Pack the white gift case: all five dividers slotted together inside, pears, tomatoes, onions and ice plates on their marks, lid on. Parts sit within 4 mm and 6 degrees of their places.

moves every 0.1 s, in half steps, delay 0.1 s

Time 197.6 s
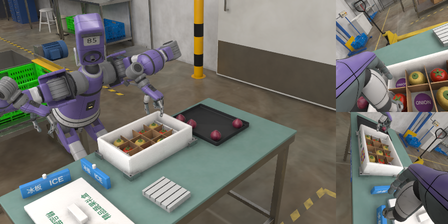C527 R369667549500600501600500509032t515523624i521570626m504570626r487570622e298659582 L477683607499600491409503542035t515488624i515418625m506457574r490460566e499631684

L544518539501536497500e516528596
L543518542501536497500
L541516543502536499500
L542518544502536499500
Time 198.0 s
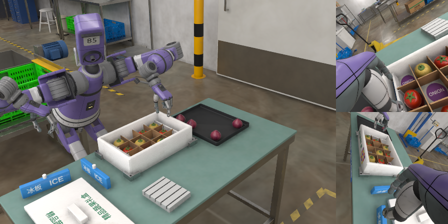C527 R369667549500600501600499509032t515523624i521570626m504570626r487570622e298659582 L488688617498600492426504567036t515488624i515418625m506457574r490460566e503638704

L540518547502536499500
L539518548502534499500
L537516548500534500500
L534518554500536500500
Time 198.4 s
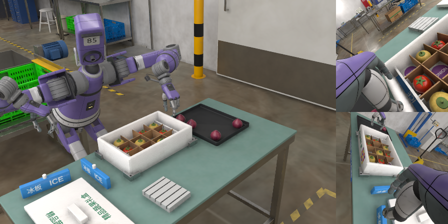C527 R369667549500600501600500509032t515523624i521570626m504570626r487570622e298659582 L497691627496600494446503584036t515488624i515418625m506457574r490460566e501647723

L531518557502536499500
L527518558501536497500
L524518559501536497500
L521518563502536499500
